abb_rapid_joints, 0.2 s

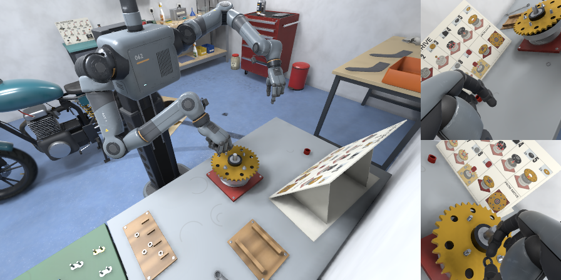R joints 16 19 -37 122 3 -92 39, 511 -64 139, 0 0 -100, 99 13 0, 2, tips 17 32 108, 25 57 109, 6 44 66, -13 42 58. L joints 35 103 -47 118 109 -36 -20, 517 347 184, 0 0 -100, -76 65 0, 36, tips 17 -10 124, 27 -82 125, 6 -44 75, -13 -40 67. Torso joints 733. Base. Camera 851 -485 668, -51 56 -66, 77 63 -6
T_ROB_R: MoveAbsJ [16.3,18.8,-37.2,121.6,2.6,-92.1,39.1], vmax, fine, tool0;
T_ROB_R: g_MoveTo 2.1;
T_ROB_R: Set_thumb [16.8,31.7,107.7];
T_ROB_R: Set_index [24.8,56.6,108.9];
T_ROB_R: Set_middle [5.6,44.0,66.2];
T_ROB_R: Set_ring [-13.4,41.7,58.2];
T_ROB_L: MoveAbsJ [34.8,102.9,-47.1,118.5,108.7,-36.4,-19.6], vmax, fine, tool0;
T_ROB_L: g_MoveTo 35.9;
T_ROB_L: Set_thumb [16.5,-10.3,123.8];
T_ROB_L: Set_index [26.7,-81.6,125.2];
T_ROB_L: Set_middle [5.6,-43.9,75.0];
T_ROB_L: Set_ring [-13.1,-40.2,66.9];
Set_torso [733.0];
Set_base [0.0,0.0,0.0];

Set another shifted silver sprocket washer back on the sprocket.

T_ROB_R: MoveAbsJ [16.8,21.6,-35.9,122.6,9.8,-88.6,32.2], vmax, fine, tool0;
T_ROB_R: g_MoveTo 0.0;
T_ROB_R: Set_thumb [17.5,34.8,105.7];
T_ROB_R: Set_index [24.9,53.1,107.6];
T_ROB_R: Set_middle [5.6,44.0,66.1];
T_ROB_R: Set_ring [-13.3,41.7,58.1];
T_ROB_L: MoveAbsJ [34.7,102.9,-47.2,118.5,108.6,-36.4,-19.5], vmax, fine, tool0;
T_ROB_L: g_MoveTo 35.6;
T_ROB_L: Set_thumb [16.4,-10.4,123.8];
T_ROB_L: Set_index [26.4,-81.8,125.2];
T_ROB_L: Set_middle [5.6,-43.9,75.4];
T_ROB_L: Set_ring [-13.1,-40.2,67.1];
